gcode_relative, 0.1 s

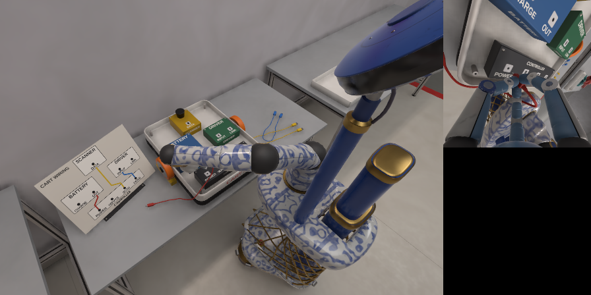R 371 330 941, 12 -53 -84, -3 -85 53, 4, tips 0 -5 145, 11 6 146, -11 6 146. Base. Camera -183 661 1824, 50 -41 -76, -63 -78 1

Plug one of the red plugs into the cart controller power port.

G91 G1 X-2.3 Y-6.0 Z-5.7 A-1.9 B1.6 C-0.9 S7.4
